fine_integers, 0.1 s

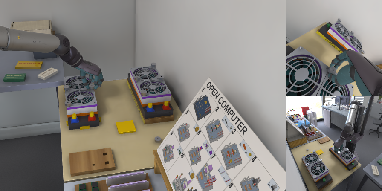R 571 202 99, -1 1 -100, 99 -11 -1, 17, tips 16 31 125, 24 63 126, 7 63 126, -10 43 56, -22 42 51. Base. Camera 245 -1001 848, 36 76 -54, 91 -41 2
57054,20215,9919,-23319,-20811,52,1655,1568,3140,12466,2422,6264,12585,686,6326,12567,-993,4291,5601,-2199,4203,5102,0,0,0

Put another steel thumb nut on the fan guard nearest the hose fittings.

57133,20154,9850,-28228,-13822,72,198,1635,4313,12136,2253,5497,12365,635,5704,12350,-1010,4275,5590,-2164,4204,5092,-15,-7,1
